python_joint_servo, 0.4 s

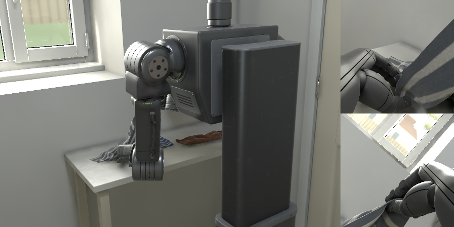R joints 30 23 -59 109 -33 -56 69, 559 -6 1021, 69 15 -71, 69 14 71, 0, tips 13 34 105, 20 41 105, 4 41 106, -11 39 102, -23 40 92. L joints 7 0 -31 78 -60 -48 136, 562 71 837, 73 -33 -60, -49 -86 -12, 24, tips 13 -21 105, 18 -58 105, 4 -58 105, -11 -58 102, -24 -59 92. Torso joints 824. Base. Camera -725 643 1420, 82 -50 -29, -53 -85 -3
right.servo_j([0.515, 0.408, -1.037, 1.903, -0.584, -0.971, 1.208])
right.gripper.move(0.000)
right.move_thumb(0.013, 0.034, 0.105)
right.move_index(0.020, 0.041, 0.105)
right.move_middle(0.004, 0.041, 0.106)
right.move_ring(-0.011, 0.039, 0.102)
right.move_little(-0.023, 0.040, 0.092)
left.servo_j([0.118, -0.005, -0.540, 1.358, -1.049, -0.837, 2.376])
left.gripper.move(0.024)
left.move_thumb(0.013, -0.021, 0.105)
left.move_index(0.018, -0.058, 0.105)
left.move_middle(0.004, -0.058, 0.105)
left.move_ring(-0.011, -0.058, 0.102)
left.move_little(-0.024, -0.059, 0.092)
torso.move(0.824)
base.move(0.000, 0.000, 0.000)

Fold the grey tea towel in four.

right.move_thumb(0.015, 0.058, 0.094)
right.move_index(0.016, 0.028, 0.099)
right.move_middle(0.004, 0.033, 0.102)
right.move_ring(-0.011, 0.038, 0.102)
left.servo_j([0.144, -0.023, -0.542, 1.301, -1.072, -0.828, 2.408])
left.move_little(-0.023, -0.059, 0.092)
